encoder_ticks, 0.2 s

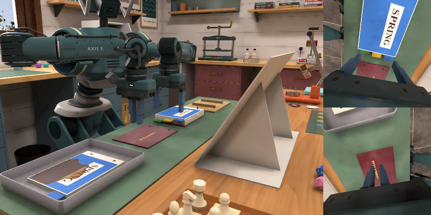R joints 98 67 -96 111 94 -90 -45, 419 -308 66, 0 1 -100, -100 1 0, 14. L joints 88 -8 -83 72 86 -97 -11, 425 -123 67, 0 1 -100, 100 -2 0, 90. Torso joints 256. Base. Camera 871 -941 291, -49 84 -23, 86 50 1
3167,2805,959,3314,3116,1021,1538,14,3052,1956,1101,2872,3027,950,1924,90,256,0,0,2048

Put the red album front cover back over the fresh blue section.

3153,2835,956,3299,3104,1028,1495,14,3042,1905,1093,2810,3011,966,1912,90,257,0,0,2048
